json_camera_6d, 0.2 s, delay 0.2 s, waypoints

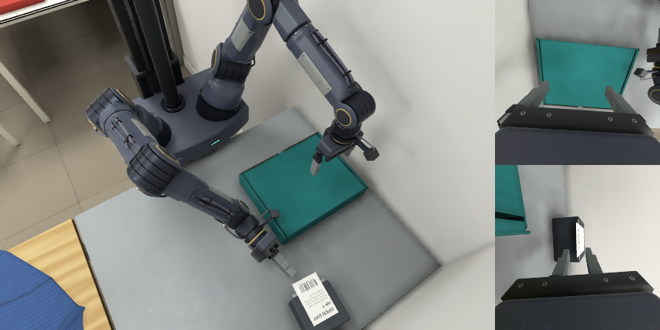R 119 300 872, 69 70 -19, 14 -39 -91, 30. L 237 -11 889, -1 51 86, -85 45 -28, 110. Base. Camera 985, 0 -51 -86
{"right": {"position": [0.119, 0.300, 0.872], "rotation": [0.710, -0.604, 0.362, 0.136, -0.386, -0.912], "gripper": 0.030}, "left": {"position": [0.237, -0.011, 0.889], "rotation": [0.531, 0.730, -0.431, -0.847, 0.454, -0.276], "gripper": 0.110}, "base": [0.000, 0.000, 0.000]}

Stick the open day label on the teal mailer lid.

{"right": {"position": [0.135, 0.317, 0.868], "rotation": [0.710, -0.601, 0.367, 0.098, -0.431, -0.897], "gripper": 0.019}, "left": {"position": [0.237, -0.010, 0.889], "rotation": [0.531, 0.730, -0.431, -0.847, 0.454, -0.276], "gripper": 0.110}, "base": [0.000, 0.000, 0.000]}
